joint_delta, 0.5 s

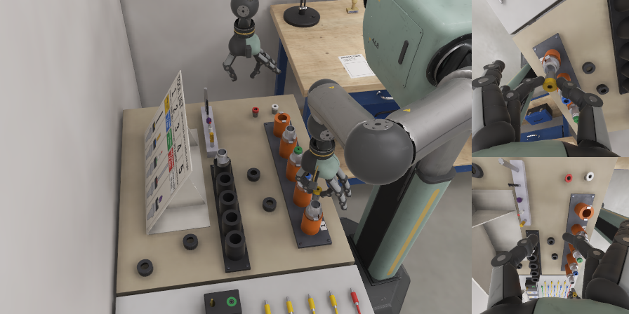R joints 119 57 -121 129 -75 8 -21, 414 -277 1132, -1 0 -100, -100 1 1, 40, tips 0 -30 145, 23 103 129, 0 28 147, -23 103 129. L joints 101 30 -117 136 -70 -4 -26, 325 144 1052, -5 5 -100, 79 -61 -8, 17, tips 0 18 144, 23 -78 145, 0 -16 146, -23 -78 145. Torso joints 907. Base. Camera 707 760 1951, -17 -65 -74, -97 24 1

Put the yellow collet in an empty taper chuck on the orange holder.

R500500500501500500501499t500500500i500499500m500500500r500499500 L476494490504507472512485t500489496i500500500m500517493r500500500 B500500500
